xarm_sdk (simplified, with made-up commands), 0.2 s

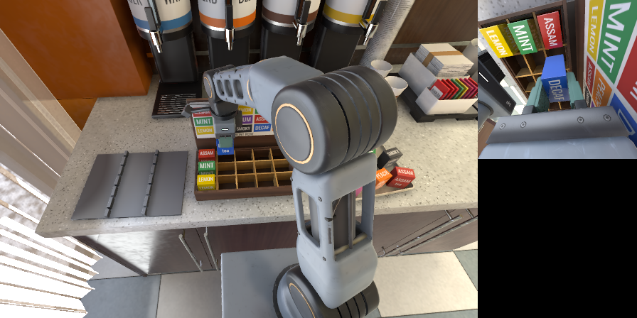R 473 168 141, 0 0 -100, 100 0 0, 32. Base. Head -4 53. Camera 14 161 645, 60 -4 -80, -7 -100 0
arm.set_servo_cartesian([473.1, 167.5, 141.2, -180.0, -0.2, 90.1])
arm.set_gripper_position(291)
base.move(0.0, 0.0, 0.0)
head.move(-4.1, 53.0)

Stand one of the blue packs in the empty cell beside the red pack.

arm.set_servo_cartesian([473.4, 167.7, 141.0, -180.3, 0.0, 90.0])
arm.set_gripper_position(273)
